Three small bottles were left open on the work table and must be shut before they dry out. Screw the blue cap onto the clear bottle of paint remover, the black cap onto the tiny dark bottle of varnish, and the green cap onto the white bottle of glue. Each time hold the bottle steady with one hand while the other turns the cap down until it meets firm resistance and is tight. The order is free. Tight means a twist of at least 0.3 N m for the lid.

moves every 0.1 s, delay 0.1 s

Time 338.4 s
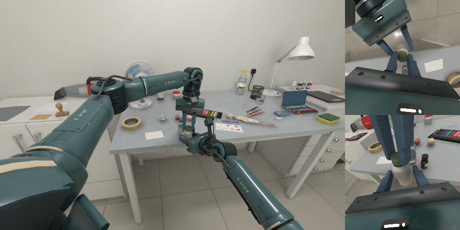C529 R513598383454534582587500549056e559586266 L514589381497599485402500521025e455538346

hold
L489499513500494500500
R501500498 L478499526500486500500
R506500489 L470499531500476500500
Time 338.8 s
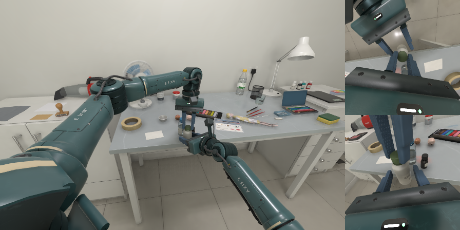C529 R513598383454534582587500549056e560586266 L511588385498599485401500515025e454538346

R512500478 L467498531501468500500
R516499473 L467498533501463500500
R516498474 L469501535500462500500
R517496475 L476507534500465500500
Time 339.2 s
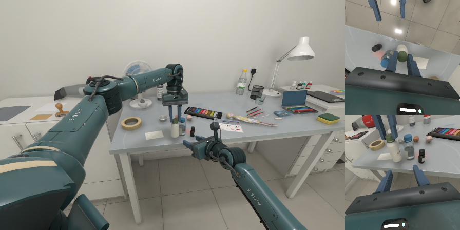C529 R518598374454534582587500549056e569594257 L497588399506599486406500466025e451539346

R518493476 L485512529500471500500
R519491477500500500500 L493515518500483501500
R519491478 L498516507501494501500
R519490478 L500510502
